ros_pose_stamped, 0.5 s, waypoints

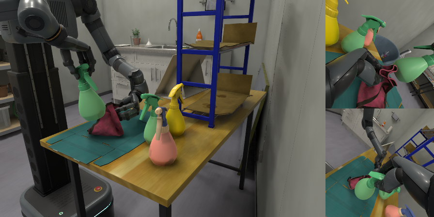R 469 -102 270, 0 17 -99, -17 97 16, 11, tips 18 34 124, 25 62 125, 6 60 124, -13 56 121. L 486 22 99, -22 -95 -21, -97 19 14, 1, tips 13 -29 123, 23 -46 123, 6 -48 125, -12 -45 120. Base. Camera 1148 -535 413, -58 75 -34, 79 61 -1
right_pose: {position: {x: 0.4692, y: -0.1017, z: 0.2699}, orientation: {x: -0.085, y: 0.993, z: 0.083, w: 0.007}}
right_gripper: {position: 0.0106}
right_thumb: {thumb_x: 0.0180, thumb_y: 0.0338, thumb_z: 0.1235}
right_index: {index_x: 0.0249, index_y: 0.0620, index_z: 0.1249}
right_middle: {middle_x: 0.0056, middle_y: 0.0598, middle_z: 0.1240}
right_ring: {ring_x: -0.0133, ring_y: 0.0556, ring_z: 0.1208}
left_pose: {position: {x: 0.4860, y: 0.0218, z: 0.0989}, orientation: {x: 0.529, y: -0.571, z: 0.354, w: 0.518}}
left_gripper: {position: 0.0014}
left_thumb: {thumb_x: 0.0127, thumb_y: -0.0291, thumb_z: 0.1229}
left_index: {index_x: 0.0234, index_y: -0.0462, index_z: 0.1234}
left_middle: {middle_x: 0.0056, middle_y: -0.0478, middle_z: 0.1248}
left_ring: {ring_x: -0.0124, ring_y: -0.0454, ring_z: 0.1196}
base: {forward: 0.0000, left: 0.0000, turn_left: 0.000}

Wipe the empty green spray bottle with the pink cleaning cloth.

right_pose: {position: {x: 0.4724, y: -0.0729, z: 0.3199}, orientation: {x: -0.117, y: 0.993, z: 0.005, w: -0.007}}
right_gripper: {position: 0.0000}
right_thumb: {thumb_x: 0.0227, thumb_y: 0.0688, thumb_z: 0.1072}
right_index: {index_x: 0.0227, index_y: 0.0407, index_z: 0.1164}
right_middle: {middle_x: 0.0056, middle_y: 0.0505, middle_z: 0.1199}
right_ring: {ring_x: -0.0133, ring_y: 0.0502, ring_z: 0.1184}
left_pose: {position: {x: 0.4856, y: 0.0217, z: 0.0983}, orientation: {x: 0.529, y: -0.571, z: 0.354, w: 0.518}}
left_gripper: {position: 0.0000}
left_thumb: {thumb_x: 0.0185, thumb_y: -0.0450, thumb_z: 0.1186}
left_index: {index_x: 0.0224, index_y: -0.0380, index_z: 0.1194}
left_middle: {middle_x: 0.0056, middle_y: -0.0413, middle_z: 0.1213}
left_ring: {ring_x: -0.0123, ring_y: -0.0456, ring_z: 0.1197}
base: {forward: -0.0001, left: 0.0000, turn_left: 0.000}
